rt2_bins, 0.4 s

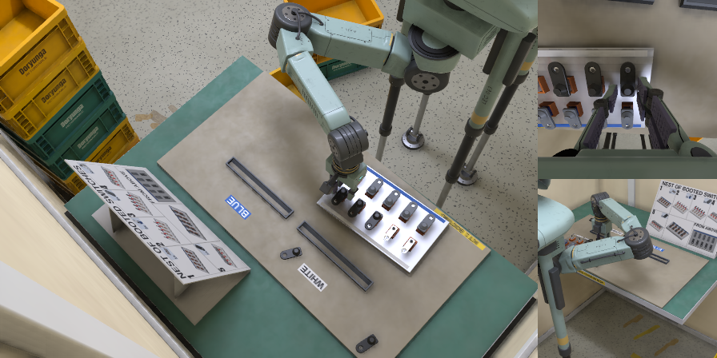R 582 27 59, 0 1 -100, 2 -100 -1, 31. Base. Camera 1084 375 1376, -27 -35 -90, -68 73 -8

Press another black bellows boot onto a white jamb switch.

0 142 129 150 128 128 117 188 128 128 128
